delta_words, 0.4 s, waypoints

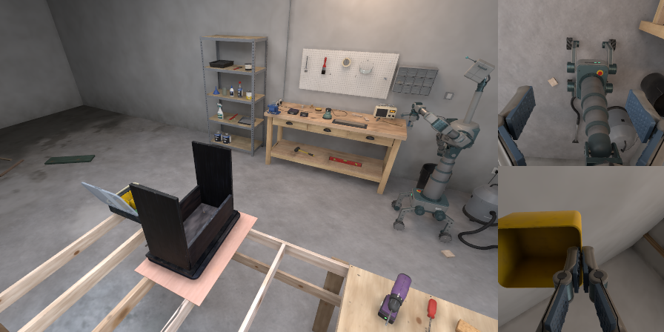R 2474 1292 2704, 66 -64 39, -56 -77 -32, 2. L 1528 924 2191, 0 100 0, 40 0 92, 96. Base. Camera 2076, 0 52 85, 100 0 0

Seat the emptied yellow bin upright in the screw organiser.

R left 60 up 44 away 12 tipnear 13 tipleft 22 close 2 L right 0 tipaway 0 B500500500
